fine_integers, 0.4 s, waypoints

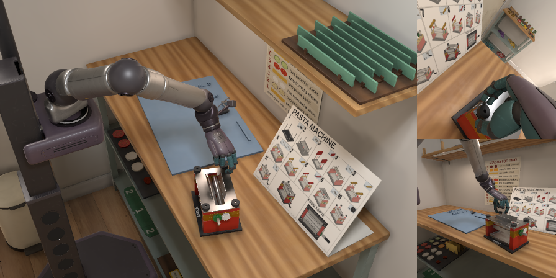R 481 -306 134, 0 -1 -100, 12 -99 1, 34, tips 15 23 125, 23 71 125, 6 71 125, -10 40 66, -21 39 59. Base. Camera -104 -1370 1290, 33 68 -65, 89 -45 -1
48066,-30594,13390,31286,1934,-3,3367,1477,2266,12471,2324,7117,12530,614,7148,12547,-974,4021,6586,-2104,3915,5936,0,0,0

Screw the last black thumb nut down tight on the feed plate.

47879,-30407,13508,29223,11355,117,3395,1462,2273,12473,2326,7127,12533,642,7196,12499,-983,4038,6554,-2079,3917,5939,-5,12,1
